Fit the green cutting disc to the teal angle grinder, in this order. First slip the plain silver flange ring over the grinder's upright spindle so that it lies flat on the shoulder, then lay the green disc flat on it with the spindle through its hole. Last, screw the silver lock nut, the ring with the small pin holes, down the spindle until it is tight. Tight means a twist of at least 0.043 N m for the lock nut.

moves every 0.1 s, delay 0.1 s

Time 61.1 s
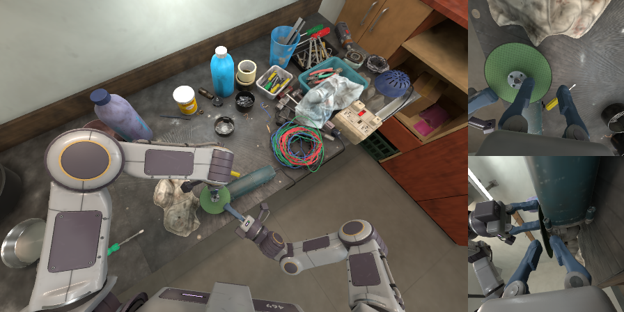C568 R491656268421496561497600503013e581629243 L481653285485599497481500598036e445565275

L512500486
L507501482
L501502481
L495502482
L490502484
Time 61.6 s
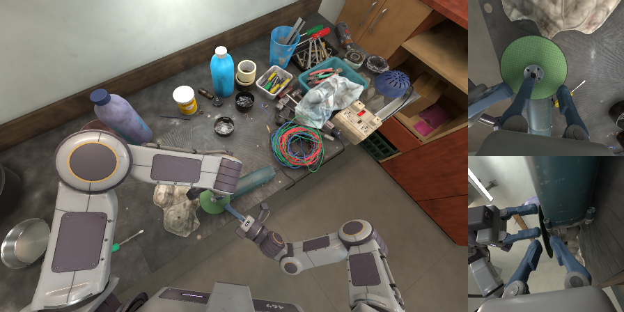C568 R491656268421496561497600503013e581629243 L485653279486599497481500598036e448565275

L485502487
L482502493
L481502498
L481502505
L483501510
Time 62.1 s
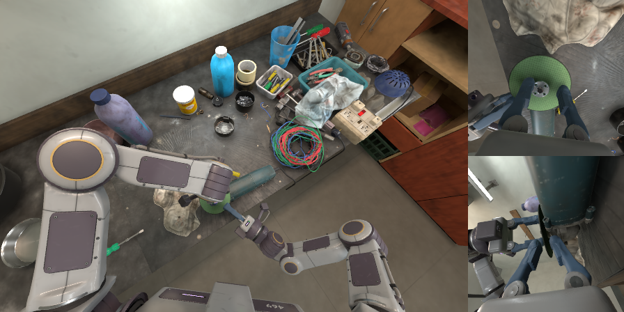C568 R491656267421496561497600502013e581629243 L480653275486599497481500598037e444564275

L487502515
L492502518
L499502519
L505502519
L510501516
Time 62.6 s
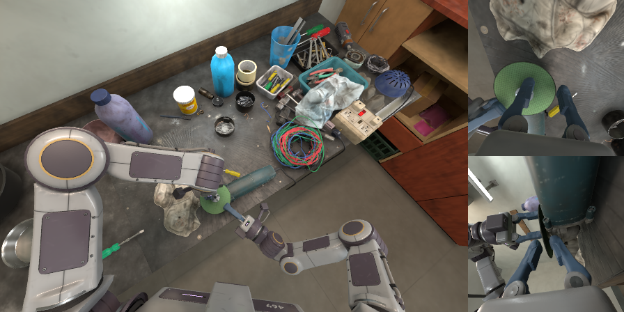C568 R491656268421496561497600503013e581629243 L476653282485599497481501598036e441564275

L514501512
L517501507
L518501502
L517500496
L515500491
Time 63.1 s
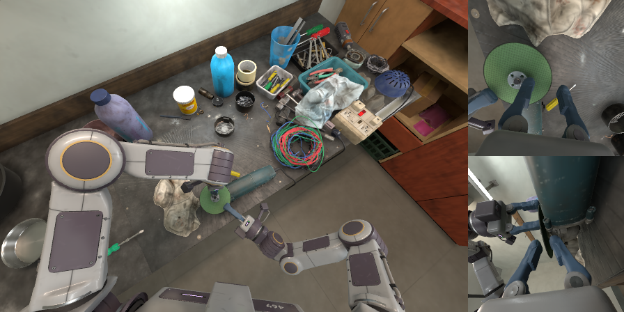C568 R491656268421496561497600503013e581629243 L481654285485599497481500598036e445565275

L511500486
L507501483e503504501
L501502481
L496502482
L490502483
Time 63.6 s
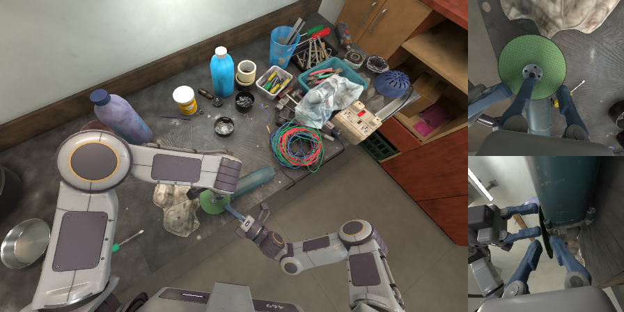C568 R492656268421496561497600503013e581629243 L485653279486599498481500598036e448565275

L485502486
L482502493
L481502498
L481502505
L482502510
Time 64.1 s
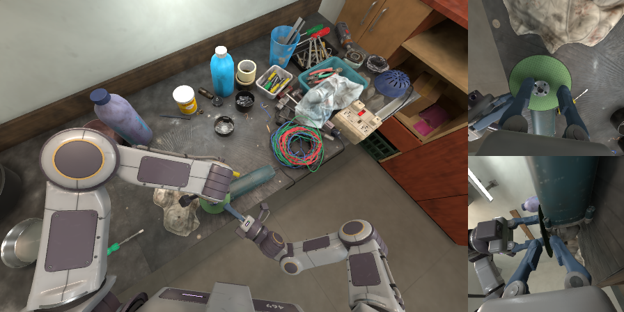C568 R491656267421496561497600502013e581629243 L480653275486599497481500598037e443565275

L487502515
L492502518
L498502519
L504502519
L510502516
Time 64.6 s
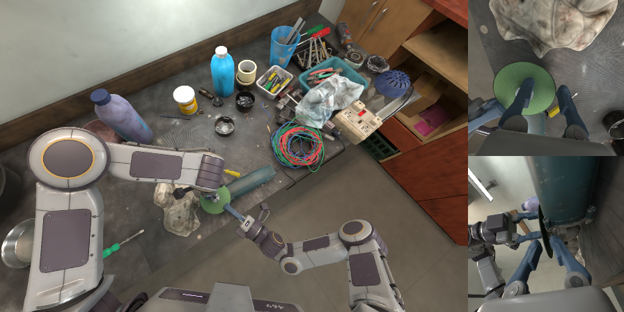C568 R491656268421496561497600503013e581629243 L476654281485599496481501598036e440565275

L514501512
L517501507
L518501502
L517500496
L515500491
